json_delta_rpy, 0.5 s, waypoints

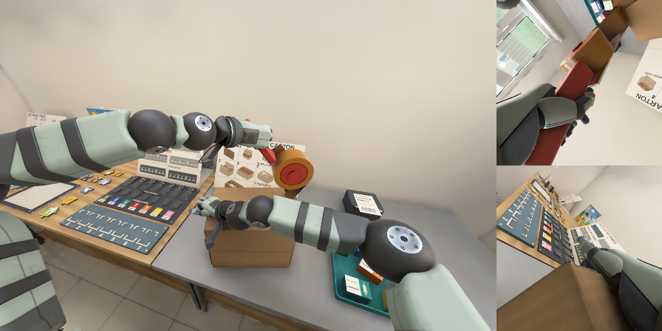R 462 271 140, 18 32 -93, 45 82 36, 0, tips 54 80 67, 19 68 88, 4 71 93, -11 66 89. L 562 120 418, 98 4 -17, -1 99 16, 0, tips 48 -55 86, 17 -31 92, 4 -21 66, -6 -16 63. Base. Head 17 32. Camera 138 28 587, 81 25 -53, 30 -95 0

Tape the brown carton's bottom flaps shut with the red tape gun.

{"right": {"position": {"x": 2.4, "y": -2.7, "z": -7.8}, "rotation": {"roll": 0.6, "pitch": 0.1, "yaw": 0.0}, "thumb": {"thumb_x": 0.3, "thumb_y": -0.7, "thumb_z": -0.2}, "index": {"index_x": 0.0, "index_y": -0.1, "index_z": 0.0}, "middle": {"middle_x": 0.0, "middle_y": -0.2, "middle_z": 0.0}, "ring": {"ring_x": -0.9, "ring_y": -2.0, "ring_z": 0.0}}, "left": {"position": {"x": -10.1, "y": 38.8, "z": -8.8}, "rotation": {"roll": 1.1, "pitch": 0.7, "yaw": -0.6}, "thumb": {"thumb_x": -5.0, "thumb_y": -8.3, "thumb_z": -5.4}, "index": {"index_x": 0.0, "index_y": 4.0, "index_z": -3.0}, "middle": {"middle_x": -0.2, "middle_y": 0.2, "middle_z": -5.3}, "ring": {"ring_x": 0.2, "ring_y": -0.1, "ring_z": -4.9}}, "base": {"forward": 0.0, "left": -0.1, "turn_left": 0.0}, "head": {"pan": -0.1, "tilt": 0.1}}
